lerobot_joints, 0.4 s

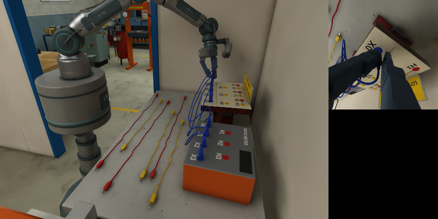R joints -7 54 69 -26 56 102, 737 1 188, 12 -35 -93, 98 18 6, 9. Torso joints 310. Base. Camera 503 -1032 532, -2 89 -46, 100 1 -2
{"j1.pos": -7.3, "j2.pos": 53.6, "j3.pos": 69.0, "j4.pos": -26.1, "j5.pos": 55.9, "j6.pos": 101.9, "grip.pos": 10, "t1.pos": 309.8, "forward.pos": 0.0, "left.pos": 0.0, "turn_left.pos": 0.0}

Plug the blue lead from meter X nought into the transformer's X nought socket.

{"j1.pos": -6.7, "j2.pos": 52.6, "j3.pos": 70.1, "j4.pos": -24.4, "j5.pos": 55.8, "j6.pos": 100.4, "grip.pos": 0, "t1.pos": 309.3, "forward.pos": 0.2, "left.pos": -0.2, "turn_left.pos": 0.0}
